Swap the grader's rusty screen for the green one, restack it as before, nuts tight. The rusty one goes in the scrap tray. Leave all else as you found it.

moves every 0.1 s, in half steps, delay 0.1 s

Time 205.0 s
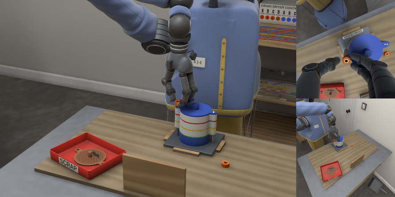C525 R526681637500600500571500429031t500473676i515526678m485526678e431571686

R504496499500408502500
R504496499500408500500e502492508
R502498500500408500500
R500498502498410500500e502494508
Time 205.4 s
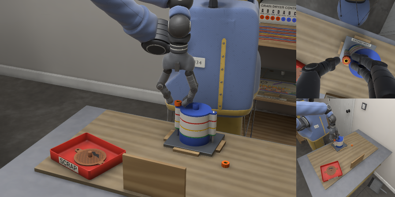C525 R526681637500600501600500493030t500473676i515526678m485526678e432569688

R502498501498408500500
R504498501500404502500e503492505
R504498499500404502500
R504498499500404502500e506490507
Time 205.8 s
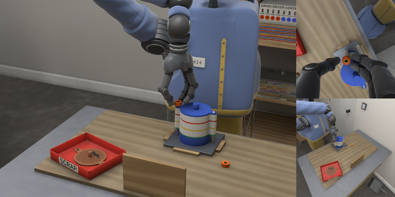C525 R526681637500600500575500566030t500473676i515526678m485526678e433567689

R504498501500404500500
R505496503500404500500e504492507
R502498501500406502500
R504498501500404502500e506490507
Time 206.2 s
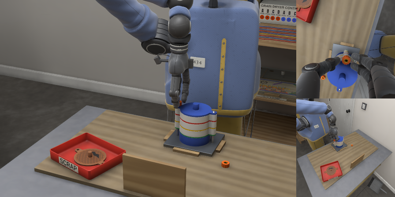C525 R527681637500600500511500599030t500473676i515526678m485526678e435564691

R504498501500404500500
R505496503500404500500e502490510
R503498503500404500500
R503498503498404500500e504490509
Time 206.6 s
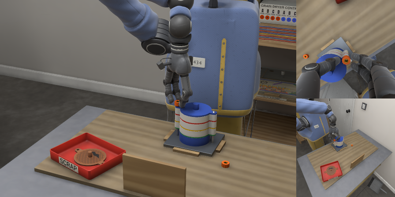C525 R527681637500600501449499586030t500473676i515526678m485526678e437562692

R505498503498404500500
R503496503500404502500e506490509
R503498503500404502500
R503498503500404500500e502492510
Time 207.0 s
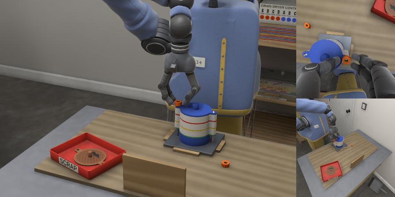C525 R527681637500600500404500530030t500473676i515526678m485526678e438559694

R503498503500404500500
R501496504500404500500e504492509
R500498502500404502500
R500498502500406502500e506492509
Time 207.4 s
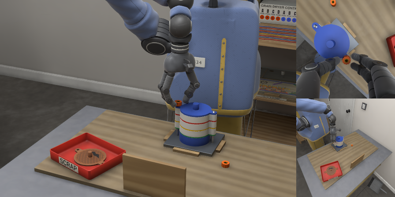C525 R527681637500600500414500449030t500473676i515526678m485526678e440556696

R500498502500406500500
R501496504500406500500e503492512
R501498504500428500500
R502502501500460500500
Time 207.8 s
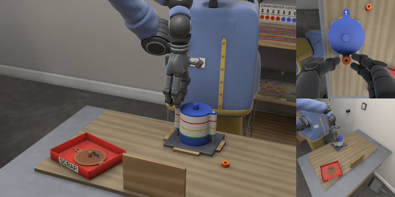C525 R527681638500600500461500408030t500473676i515526678m485526678e441554698

R502502501500482500500
hold
R502498501
hold
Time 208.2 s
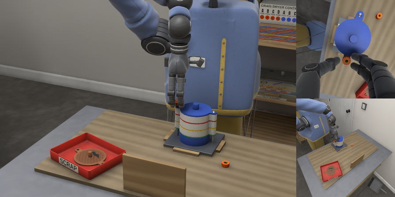C525 R527681638500600500479500402030t500473676i515526678m485526678e442554699

Rt500501500i500497500m500498500
Rt500504500i500495500m500495500
R502498501500502502500i500495500
R502498501500504502500t500504501i500495500m500495500
R502498501500504500500t500504501i500495500m500495500
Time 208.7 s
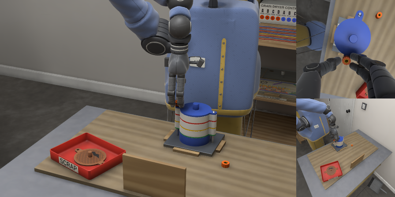C525 R527681638500600500477500403022t500477676i515521678m485521678e442554698

R502498501500508500500t500504500i500495500m500495500
R502498501500516500500t500506500i500495500m500495500
R502498501500534500500t500503499i500498499m500499499e496504499
R502498501500552500500t500508497i500495498m500495498
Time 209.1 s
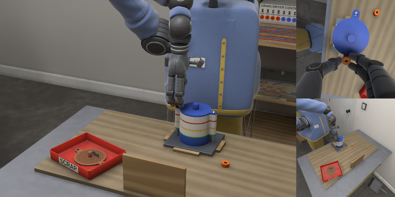C525 R527681638500600500463500407016t500479677i515518679m485518679e442555698

R502498501498572500500t500513494i500491496m500491496
R502498500498588500500t500515494i500488496m500489496e489512490
R504496499500592500500t500515494m500489496
R502496500500596500500m500490497e489512490
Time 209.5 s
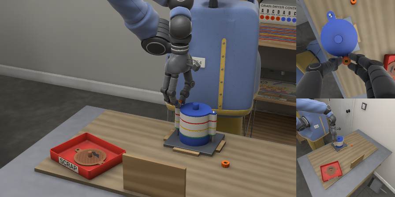C525 R527681638499600501416500446014t500481677i515519678m485514677e440557696

R503496495498596499500i500487495m500495498
R501496498498598499500i500487495m500496499e486514493
R501498498498594500500
R501498498500594500500e490514492
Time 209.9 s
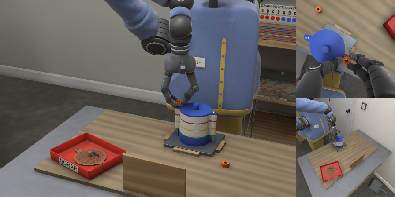C525 R527681637500600500401500516013t500481677i515518678m485514677e439559694

R500496498500596498500
R500496498498594500500e488514493
R500498500498596500500
R498498500500594500500e490512492
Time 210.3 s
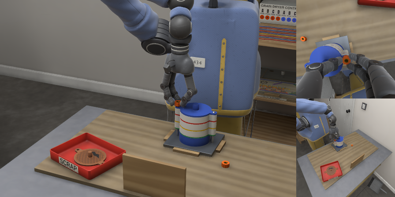C525 R527681637500600500437500578013t500481677i515518678m485514677e437562692

R498496500500594500500
R498496500500596500500e490512494
R497498503500596500500
R497496503500594500500e488512495
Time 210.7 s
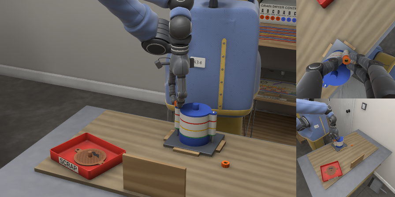C525 R527681636500600500504500600013t500481677i515518678m485514677e435565690

R497496503500596500500
R497498505498596500500e488512495
R498498507498594500500
R499496506500594500500e491512496
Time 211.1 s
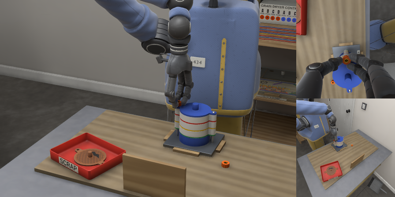C525 R527682636500600500563500578013t500481677i515518678m485514677e434566689

R499496506500594500500
R499496506500594500500e492512494
R501498506500596500500
R502498508500596500500e492512494
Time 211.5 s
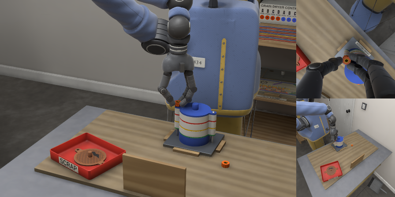C525 R526682636500600500600500507013t500481677i515518678m485514677e432569687

R502496508500594500500e493510498
R504496507500594500500e492512494
R504496507500594500500e492512494
R505496503500596500500e492512494
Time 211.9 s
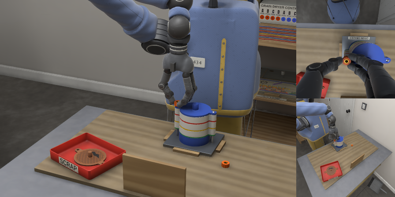C525 R526681637500600500580500440013t500481676i515517678m485516677e431571686

R505498503500596500500
R504498501498596500500e492512492
R504498501498588500500
R504498501500554500500e493506498
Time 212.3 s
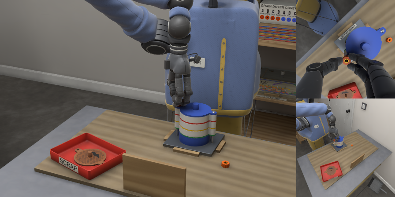C525 R526682638499600500529500404013t500481677i515517678m485516677e430573685

R504498499500520500500
hold
hold
Rt500511495i500490496m500495498
R502496501500496500500t500504499i500497499m500498500
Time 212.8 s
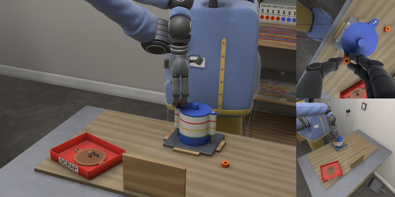C525 R526682638499600500512500401013t500481677i515517678m485516677e430573684

R502496501500492500500t500499500i500501500m500501500
R502496501500488500500t500498500i500502500m500502500
R502494501500478500500t500497500i500503500m500504500
R502492501500464500500t500496500i500504500m500505500
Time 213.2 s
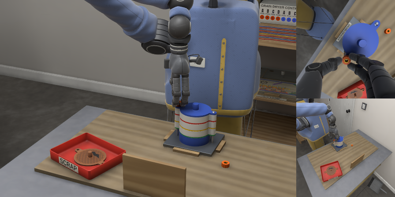C525 R526681638500600500519501402017t500479677i515519678m485517677e430573685

R502492500500440500500t500494500i500508500m500510501e498494509
R502496500500418500500i500506500m500509501e500490510
R502498501500410500500i500504500m500505501
R500500502500410502500m500501500e499496506
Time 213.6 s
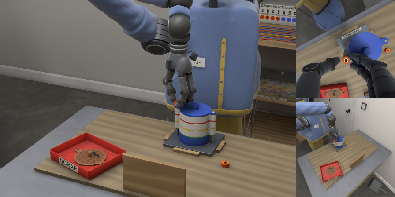C525 R526681637500600500571500429031t500472677i515526678m485526678e431571686

R500498500500408502500
R502496500500408500500e502494508
R502496500500408500500
R502498500500408502500e499494504
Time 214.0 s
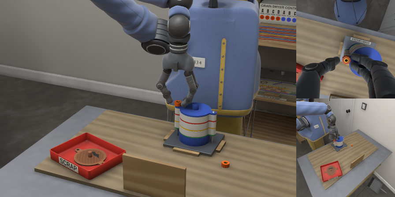C525 R526680637500600500600500492032t500472677i515526678m485526678e432569688

R502500500500408502500
R504498501500408500500e504492507
R504498501500406500500
R502496501498404500500e504490509
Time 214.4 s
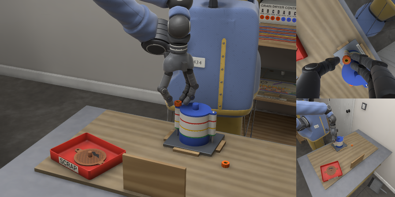C525 R526681637500600501585500552032t500472677i515526678m485526678e433568689

R502498500500406502500
R504498501500404502500e505492505
R506498501500404500500
R504496501500404500500e502492508
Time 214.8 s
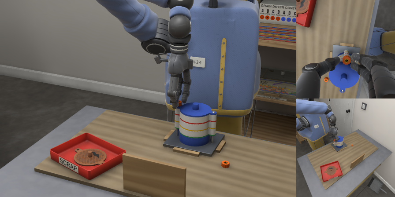C525 R527681636500600500529500596032t500472677i515526678m485526678e435565690

R502498501500404500500
R505498503500404500500e504490509
R505498503500404502500
R505496503499404502500
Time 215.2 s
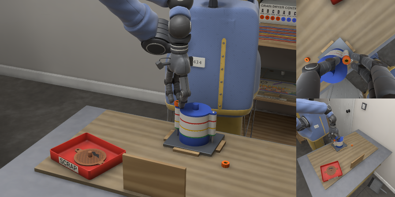C525 R527681637500600501449499586032t500472677i515526678m485526678e437562692

R505498503500404500500e502492510
R503498503500404500500
R503496503500406500500e502492510
R503498503500406500500
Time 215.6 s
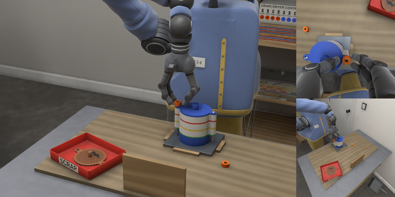C525 R527681637500600500407500538032t500472677i515526678m485526678e438560693

R503498503500404500500e504492509
R500498502500404502500
R501496504500404502500e506490509
R503498503500406500500
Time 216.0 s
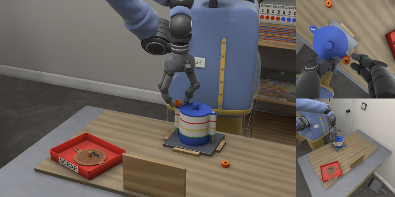C525 R527681637499600500410500457032t500472677i515526678m485526678e440557696

R501498504500406500500e502492510
R500498502500404500500
R500498502500406500500e507490511
R500500502500430500500
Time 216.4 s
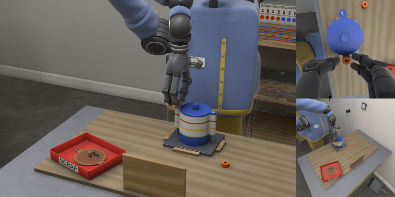C525 R527681638500600500453500412032t500472677i515526678m485526678e441555698

R502502501500460502500
R502502501500482502500
R502500501500494500500
hold
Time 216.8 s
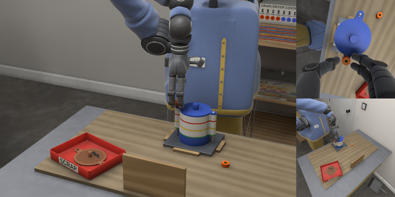C525 R527681637500600500479500402032t500472677i515526678m485526678e442554698

hold
Rt500503500i500497500m500497500
R501498504500502500500t500506500i500495500m500495500
R501498504500504500500i500495500m500495500
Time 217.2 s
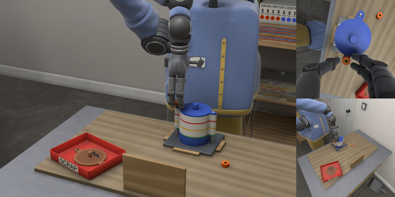C525 R527681638500600500479500402027t500475677i515524678m485524678e442554699

R500498502500506500500t500506500i500495500m500495500
R502498501500510500500t500506500i500495500m500495500
R502498501500518500500t500506500i500495500m500495500
R502498501500538500500t500500499i500499500m500495500
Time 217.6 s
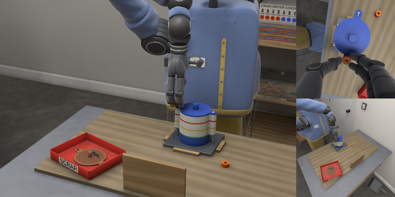C525 R527681638500600500470500405017t500480677i515520679m485519678e441554698

R504498501498558500500m500498499e496508493
R504498499498576500500t500508497i500495498m500496498
R504498501500590500500t500515495i500491497m500493497e492512492
R504498499500594500500t500518493i500488495m500490496
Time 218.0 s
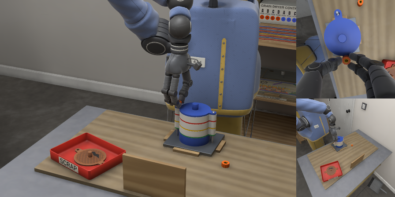C525 R527682638500600500424500434015t500481677i515519678m485517678e440556697

R502498500500594500500t500517494i500488496m500490496e489512490
R503498495498596499500m500493498
R501498496498598499500t500515494i500485495m500496498e487514491
R499498496498598500500m500495498
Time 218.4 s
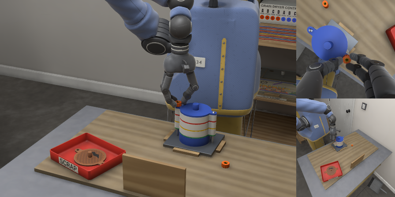C525 R527681638500600500400500500012t500481677i515520678m485511676e439559695

R499498496500598500500i500486495e489514490
R500498498500596500500
R498498499498596500500e490514492
R496498499498596500500
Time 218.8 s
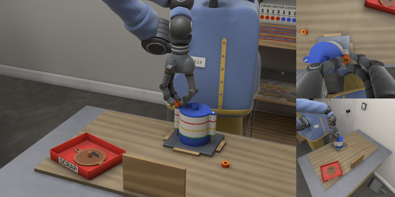C525 R527681637500600500426500567012t500481677i515519678m485511676e437561692

R496498501500596500500e490514494
R496498501500596500500
R495498503500596500500e490512494
R495498503500596500500
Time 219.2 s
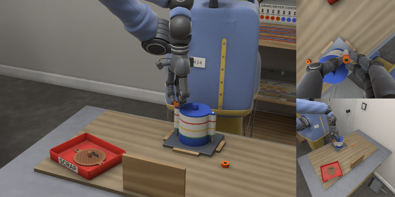C525 R527681636500600500480500598012t500481677i515519678m485511676e436563691

R495498505500596500500e490512494
R497498505500594500500
R498498507500596500500e492512494
R498498507502596500500
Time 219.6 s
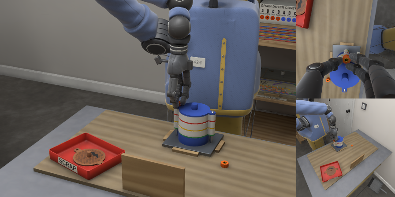C525 R526682636500600499551500586012t500481677i515519678m485511676e434566690

R500498508502594500500e492514492
R502498508500594500500e492512494
R502498510500596500500e492512494
R502498508500594500500e490512494
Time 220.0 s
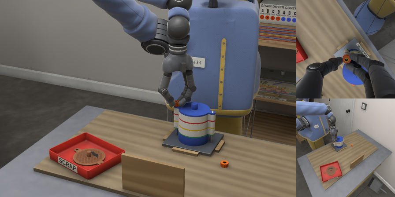C525 R526682637500600500595500530012t500481677i515519678m485511676e432568689

R504498507500594500500e492514492
R506498507500594500500e492514492
R506498507500594498500e492514492
R507498502500598498500i500489496e490514494
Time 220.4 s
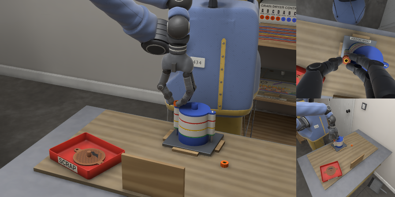C525 R526682638500600501592501461012t500480677i515517678m485513676e431570687

R506498501498600500500i500492497
R504498499496598501500i500494498m500487496e494512493
R506498499498598500500
R504498499498584500500e492512494
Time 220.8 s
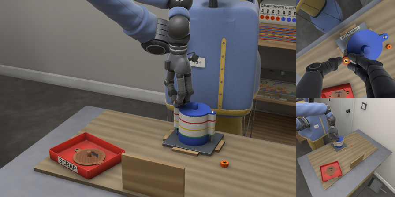C525 R526682638500600500541500409013t500480677i515515678m485516677e430572686

R504498499498548500500
hold
hold
R504498499500498498500t500515494i500495498m500489496
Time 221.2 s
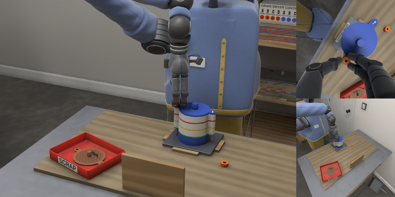C525 R526682638499600500512500401013t500480677i515515678m485516677e430573685

R504496499500496498500t500507498i500498499m500495498
R504496499500492500500t500499500i500501500m500501500
R504496499500486500500t500498500i500502500m500502500
R504494499500476500500t500498499i500503500m500503500
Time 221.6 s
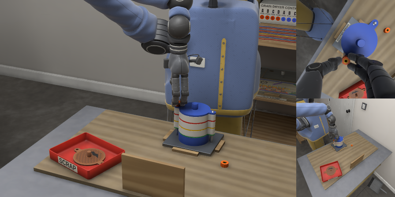C525 R526682638500600500515500401015t500478677i515516678m485516677e430573685

R502492501500464500500t500497499i500505500m500505500e500492508
R502492501500440500500t500494499i500510500m500509501e500490510
R500494502500418500500i500508500m500507501e500494508
R500498500500410502500t500498500
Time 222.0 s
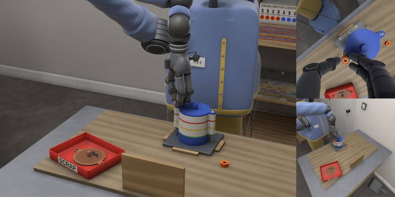C525 R526681638500600500557500418030t500472677i515524678m485524677e430571687

R500500500500408502500e501496506
R502498500500408500500
R502496500500408500500e500494508
R502496500500408500500
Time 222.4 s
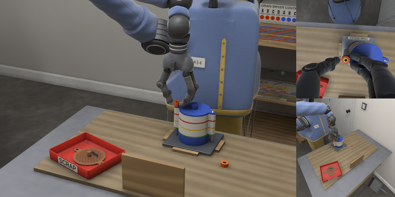C525 R526681637500600500594500466031t500472677i515526678m485525678e431570687

R502498501500408502500m500501500e503492505
R502500500500408502500
R504498499500410500500e502492508
R504498501500408500500
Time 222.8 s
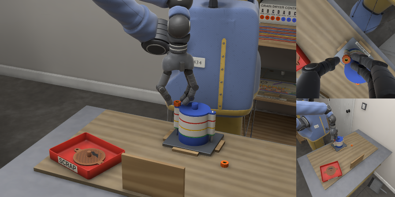C525 R526681637500600501594500535031t500472677i515526678m485526678e432568688

R502496501498408500500e504492507
R504498501498406500500
R504498501500404502500e505492505
R504498501500404502500
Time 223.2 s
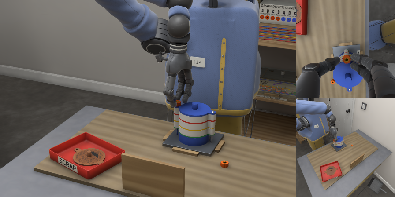C525 R526681637500600500539500592031t500472677i515526678m485526678e434565690

R504496501500404500500e504490509
R502498501500404500500
R505498503500406502500
R505498503500404502500e506492507
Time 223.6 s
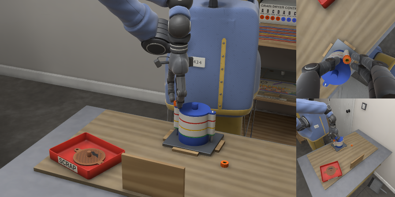C525 R527681637500600500476500597031t500472677i515526678m485526678e435563692

R504498501500404500500
R503498503500404500500e503490512
R503496503500404500500
R503496503500402500500e504490509
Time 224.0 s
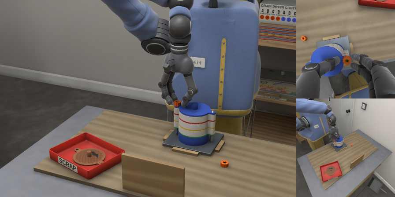C525 R527681637500600500412500548031t500472677i515526678m485526678e438560694

R503498503500404500500
R503498503500404500500e504492509
R503498503499404502500
R503498503499406502500e506490509
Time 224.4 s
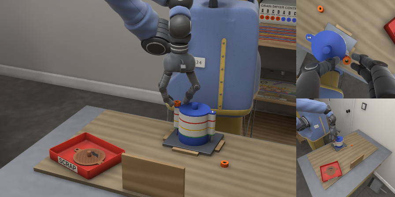C525 R527681637500600500401500486031t500472677i515526678m485526678e439558695

R501498504500404500500
R500498502502404500500e502492510
R500498502500404502500
R500496502500406502500
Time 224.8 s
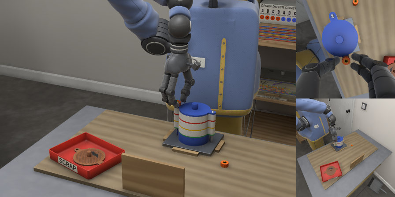C525 R527681638500600500436500423031t500472677i515526678m485526678e441556697

R501498504500426500500e501496506
R500502502500456500500
R502504501500480500500
hold
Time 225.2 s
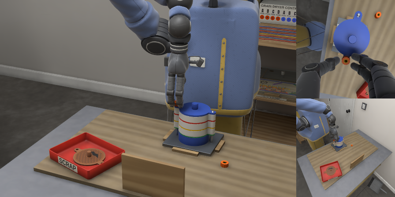C525 R526681638500600500478500402031t500472677i515526678m485526678e442554699

R502498501
hold
Rt500502500i500499500m500499500
R501498504t500505500i500496500m500496500
R499498504t500505500
